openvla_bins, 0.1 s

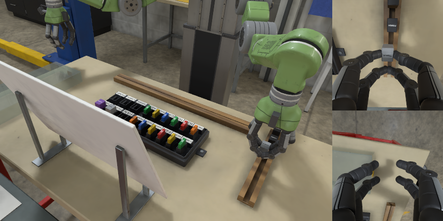R -436 -284 1054, -4 80 59, 39 -54 75, 32, tips 18 -24 146, 18 24 146, -18 24 146, -18 -24 146. L 244 96 622, -4 81 59, 84 35 -42, 15, tips 18 15 145, 18 -16 145, -18 -4 145, -18 4 146. Base. Camera 530, 4 -80 -59

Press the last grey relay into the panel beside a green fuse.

128 128 128 128 128 128 66 128 128 128 128 128 128 128 128 128 128 128 128 114 119 132 128 128 128 0 128 128 128 128 128 128 128 128 128 128 128 128 128 128 128
